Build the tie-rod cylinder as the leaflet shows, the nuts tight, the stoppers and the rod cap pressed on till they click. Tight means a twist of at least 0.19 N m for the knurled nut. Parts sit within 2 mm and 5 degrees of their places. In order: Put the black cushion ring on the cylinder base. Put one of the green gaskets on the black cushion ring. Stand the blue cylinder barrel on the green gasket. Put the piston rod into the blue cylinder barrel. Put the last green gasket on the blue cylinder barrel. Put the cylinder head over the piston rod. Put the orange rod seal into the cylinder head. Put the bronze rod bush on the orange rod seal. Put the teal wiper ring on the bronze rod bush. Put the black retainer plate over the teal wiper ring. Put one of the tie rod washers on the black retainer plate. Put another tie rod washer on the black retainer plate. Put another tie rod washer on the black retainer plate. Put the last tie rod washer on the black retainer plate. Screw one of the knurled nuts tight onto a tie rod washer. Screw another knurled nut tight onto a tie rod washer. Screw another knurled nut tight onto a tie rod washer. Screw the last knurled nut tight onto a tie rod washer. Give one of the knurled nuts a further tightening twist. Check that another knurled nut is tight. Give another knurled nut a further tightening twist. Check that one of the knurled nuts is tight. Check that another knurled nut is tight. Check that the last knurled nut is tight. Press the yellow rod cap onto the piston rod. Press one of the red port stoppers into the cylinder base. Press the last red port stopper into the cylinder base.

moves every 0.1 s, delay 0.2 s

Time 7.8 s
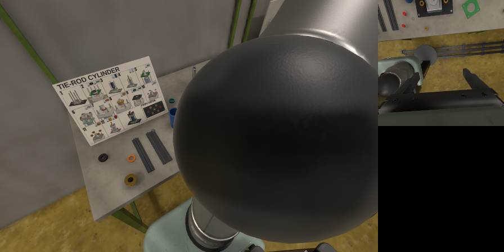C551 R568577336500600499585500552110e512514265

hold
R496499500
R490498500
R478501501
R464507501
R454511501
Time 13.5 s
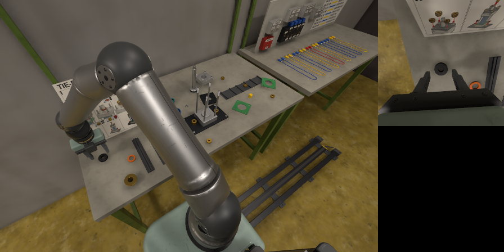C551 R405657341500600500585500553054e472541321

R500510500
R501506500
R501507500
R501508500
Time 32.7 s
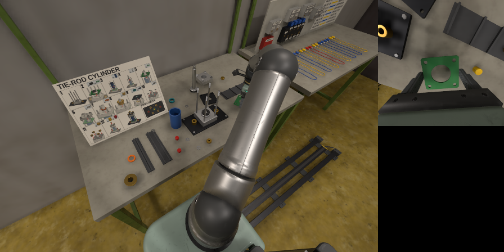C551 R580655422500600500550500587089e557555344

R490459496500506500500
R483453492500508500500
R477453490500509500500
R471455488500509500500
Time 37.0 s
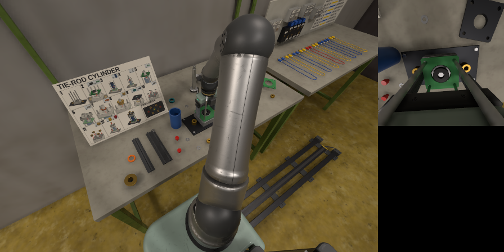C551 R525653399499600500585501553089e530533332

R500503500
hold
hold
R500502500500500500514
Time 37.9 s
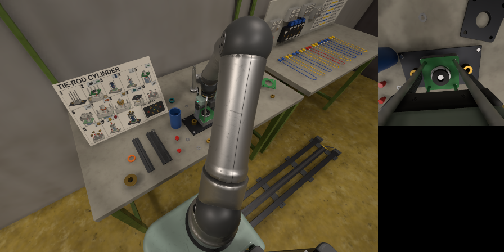C551 R525655399499600500585501553097e530534334

R500493500
R500485500
R500473500
R500463500
R499455500
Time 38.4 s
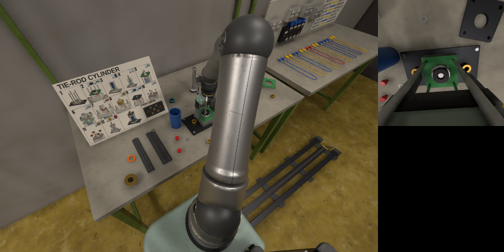C551 R525652399499600500585501553097e530533332

R497451499
R494450499
R492450498
R487452497
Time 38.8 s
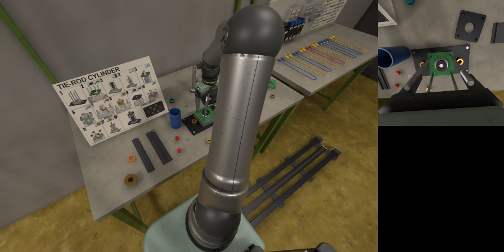C551 R524633399499600500585501553097e528527322

R482454495500500500479
R474459493
R466467491
R458483490
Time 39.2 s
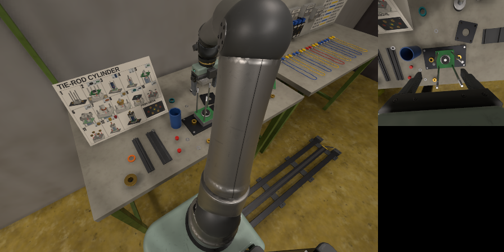C551 R519612398499600500585500553096e525522313

R455499489
R458517490
R463530491
R470540493
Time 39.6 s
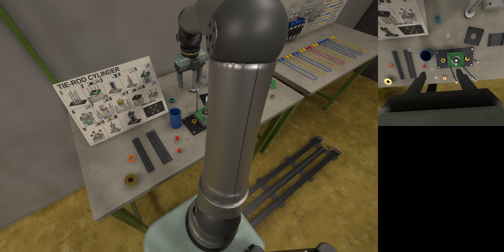C551 R501604394500600500585500553076e520520308

R478544494
R486544496e498508519
R492540498
R496529500
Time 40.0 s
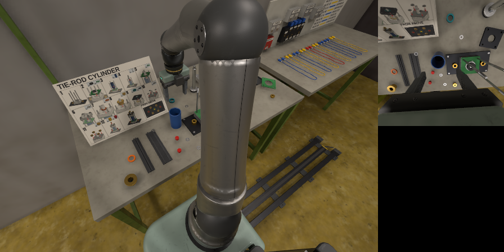C551 R488620390500600500585500553076e516522314

R498518500
R500508499
hold
hold
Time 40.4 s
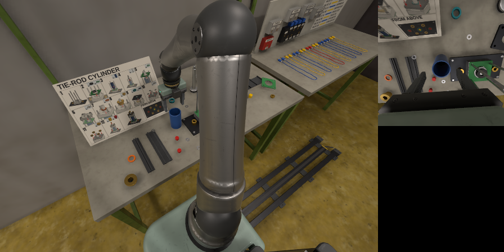C551 R485633390500600500585500553076e516525320

hold
hold
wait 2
R500506500
R501513500
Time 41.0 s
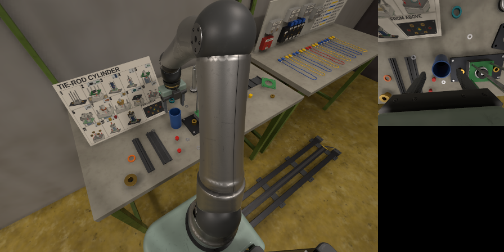C551 R485634390499600500585500553076e516525320

R501518500
R501520500
R500517500
R500511501
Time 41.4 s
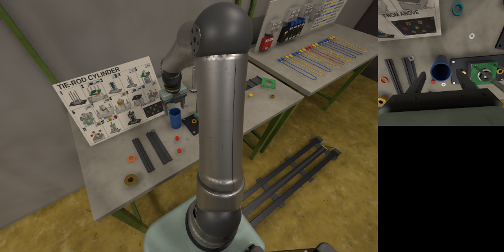C551 R486640390499600500585501553076e515526322

R500506500
R500503500
hold
R500500500500500500460
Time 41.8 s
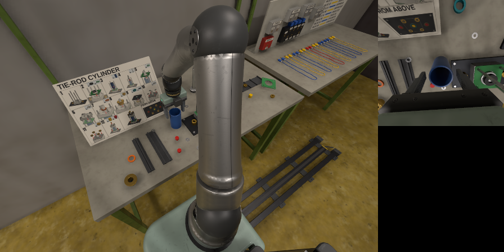C551 R486644390499600500585500553076e515528325

R500500500500500500460
R500500500500500500460
R500500500500500500490
R500499500500500500490
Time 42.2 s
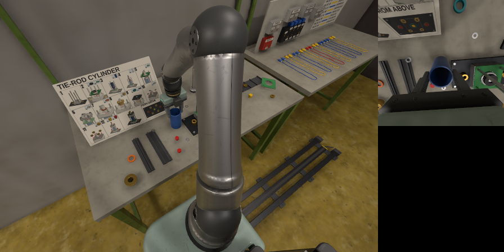C551 R486644390499600500585500553057e515528326

R500496500500500500490
R500491500
R500482500
R500476500
R500476500
R500483500
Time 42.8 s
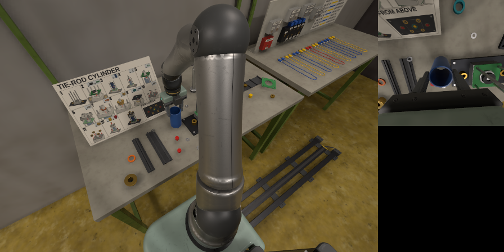C551 R486641390499600500585501553057e515527323

R500491500
hold
hold
hold
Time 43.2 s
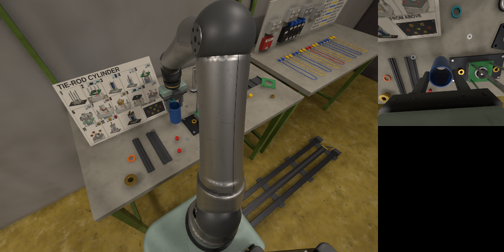C551 R486634390499600500585500553057e516525320

R500492500
R500484500
R500471500
R501459500
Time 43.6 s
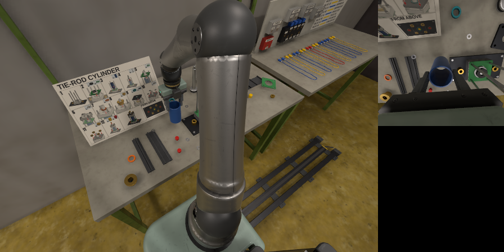C551 R486632390500600500585500553057e516525319

R504451501
R509449503
R516450504
R522453505
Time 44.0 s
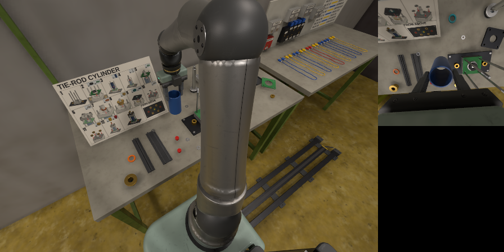C551 R487614390500600500585500553057e516521312

R529457508
R534462510
R540468510
R544475511
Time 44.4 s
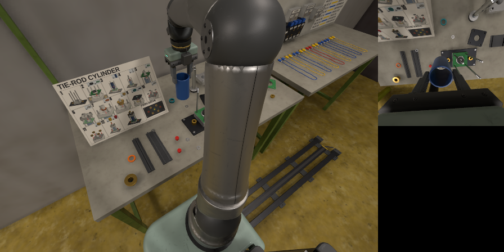C551 R498594393499600500585501553057e519519306

R547486512
R545498512
R533512509
R519523505
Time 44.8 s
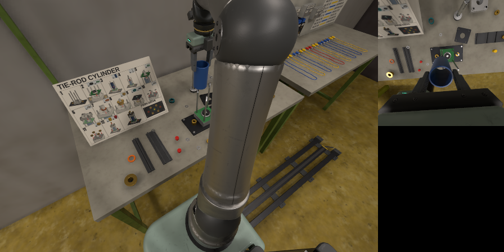C551 R517586397499600500585501553057e522519307

R508531502
R502534500e506503506
R500534499
R500534499
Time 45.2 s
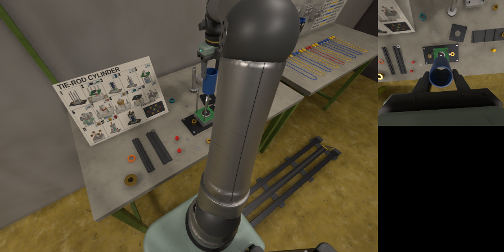C551 R525598399500600500585500553057e525520310

R499534500
R500534500
R500534500
R500532500
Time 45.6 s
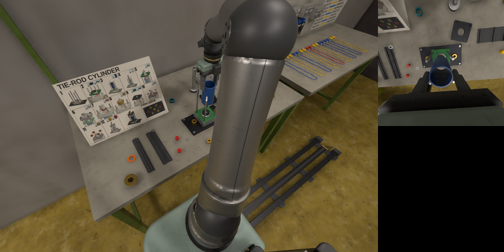C551 R525613399499600500585500553057e527522314

R500524499
R500515499
R500506500
R500501500
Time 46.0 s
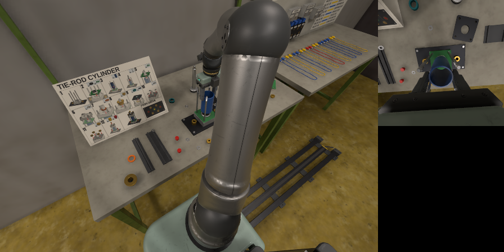C551 R525626399499600500585500553057e528525319

hold
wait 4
R500501500
R500503499
R500506499
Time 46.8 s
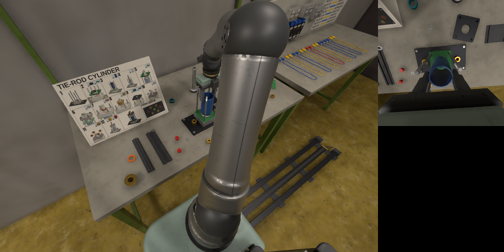C551 R525628399499600500585500553057e528525320

R500508500
R500509500
R500507500
R500503500
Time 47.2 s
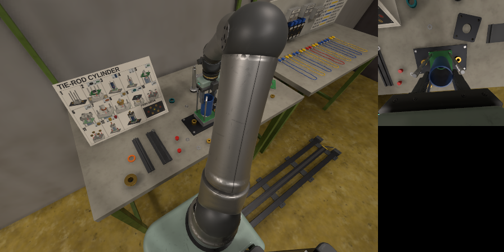C551 R525631399499600500585500553057e528526321

R500502500
hold
hold
R500501500500500501514
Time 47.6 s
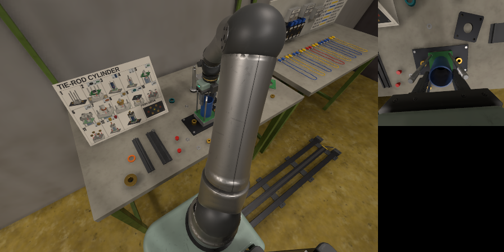C551 R525634399499600500585501553057e528527322

R500501500501500500508
hold
R500500499500500500500
hold
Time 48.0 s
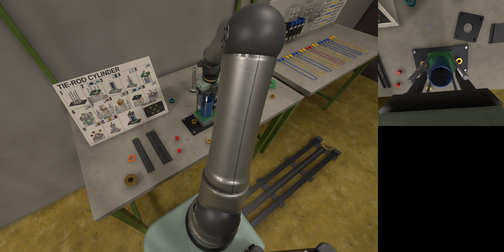C551 R525634399499600501585500553065e528527322

R500500500
hold
hold
hold
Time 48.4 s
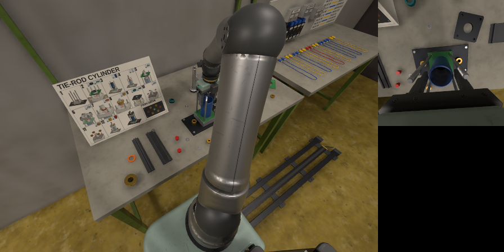C551 R525634399499600501585500553065e528527322

R500495500
R500488500
R500478500
R500470500
R500466499
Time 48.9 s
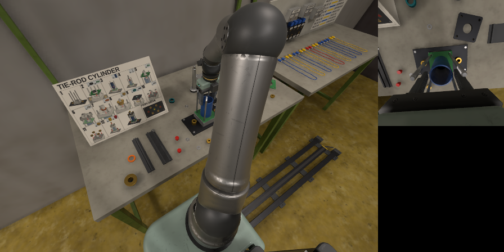C551 R525631399499600501585500553065e528526321

R500467500
R500475500
R500485500
R500494500
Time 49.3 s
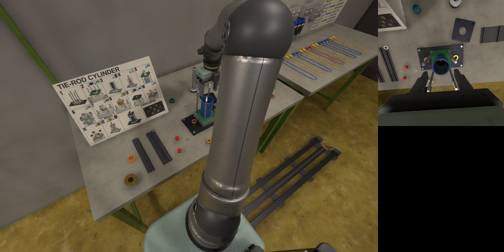C551 R525617399499600501585500553065e527523315

hold
hold
B500498500
B500492500
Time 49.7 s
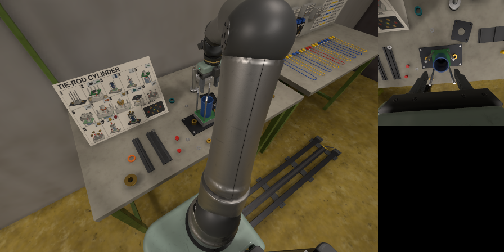C551 R525613399499600501585500553065e527522314

R500500500 B500483500
B500473500
B501464500
B501457500
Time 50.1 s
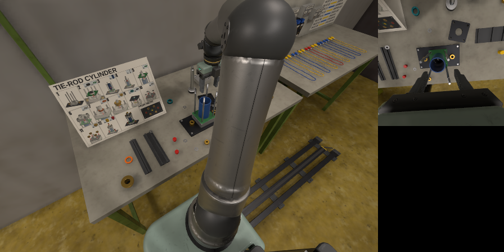C551 R525613399499600501585500553065e526522313

B500450499
B500444499
B501439500
B501436500
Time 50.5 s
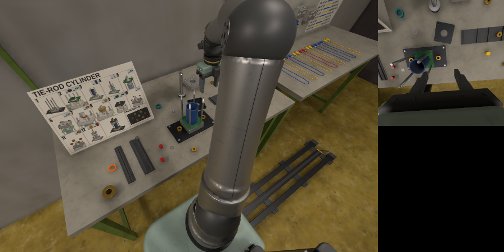C551 R525613399499600501585500553065e524522313

B500433500
B501432499
B501432499
B500433500
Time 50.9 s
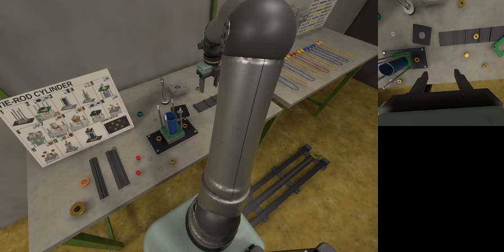C551 R525613399499600501585500553065e523522312

B501436500
B501439500
B500444499
B501449499
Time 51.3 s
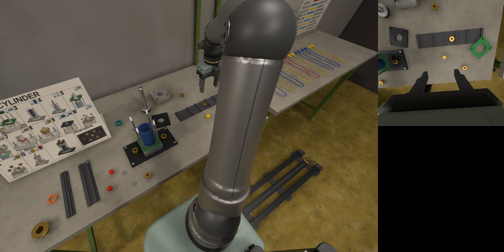C551 R525614399499600500585500553065e524522312

B501456500
B500464500
B500473500
B501481500
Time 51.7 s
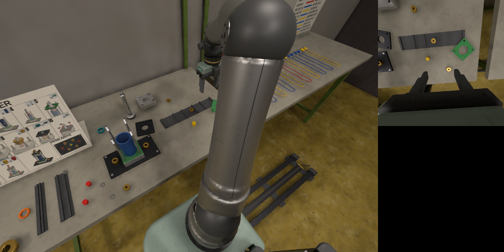C551 R525614399499600500585501553065e525522313

B501490500
hold
hold
hold
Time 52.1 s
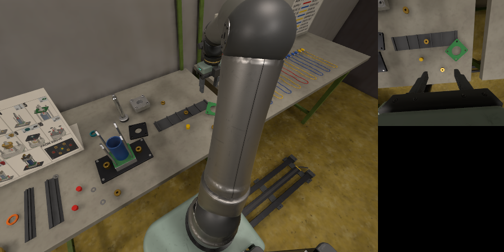C551 R525614399499600500585501553065e526522314

hold
hold
hold
R495496500
R487492500
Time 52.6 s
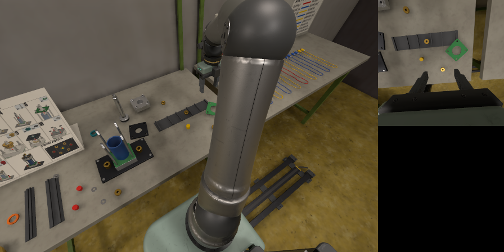C551 R525613399499600501585500553065e527522314

R473490500500499500500
R461491500500498500500
R451494499500497500500
R447496499500496500476
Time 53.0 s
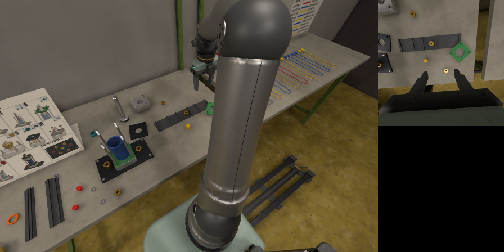C551 R516610399499600501584500554065e525522313

R446497500500495500500
R446498500500496500500
R445499499500496500500
R446500499500496500500
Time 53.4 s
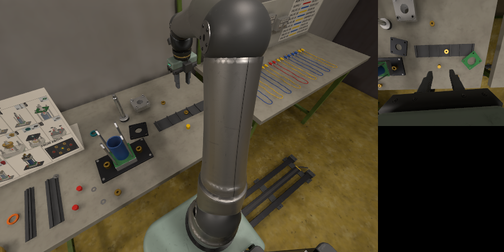C551 R493608399500600501581500559041e519522315

R446501500500496500500
R446501500500495500500
R445502499500495500500
R446503500500496500500
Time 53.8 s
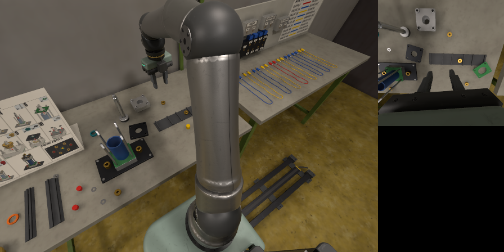C551 R469608399500600500577500564041e511526320

R446504500500496500500
R446505500500496501500
R446506499500496501500
R447507499500496500500
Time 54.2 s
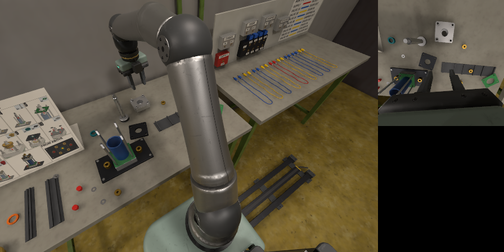C551 R445610399500600500573500569041e501532328

R450509499500496500500
R456510500500497500500
R469511500
R483510500
